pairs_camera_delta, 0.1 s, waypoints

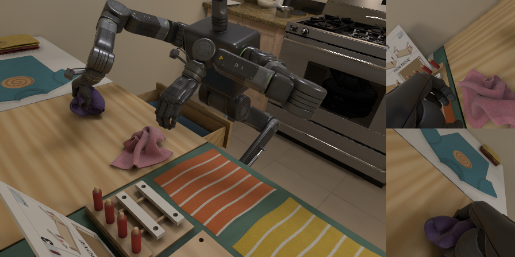R -394 -84 1083, -8 85 53, -77 -38 51, 13, tips 16 36 122, 21 64 125, 4 65 125, -12 63 122, -28 64 109. L -72 -24 895, -15 87 48, 64 -28 72, 34, tips 15 -22 124, 21 -72 126, 4 -71 125, -13 -72 122, -28 -74 109. Base. Camera 739, 9 -84 -54

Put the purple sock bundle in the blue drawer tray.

R: position x=+16 y=-42 z=+31 rotation rx=-0.3 ry=-0.1 rz=-0.6 grip=+2 thumb thumb_x=+0 thumb_y=-3 thumb_z=+1 index index_x=+0 index_y=-1 index_z=+0 middle middle_x=+0 middle_y=-2 middle_z=-1 ring ring_x=+0 ring_y=-2 ring_z=+0 little little_x=+0 little_y=-2 little_z=+0 | L: position x=+1 y=+0 z=+0 rotation rx=+0.1 ry=+0.2 rz=+0.0 grip=+1 thumb thumb_x=+0 thumb_y=+1 thumb_z=+0 index index_x=+0 index_y=+0 index_z=+0 middle middle_x=+0 middle_y=+0 middle_z=+0 ring ring_x=+0 ring_y=+0 ring_z=+0 little little_x=+1 little_y=+0 little_z=+0 | base forward=+1 left=+0 turn_left=+0.0
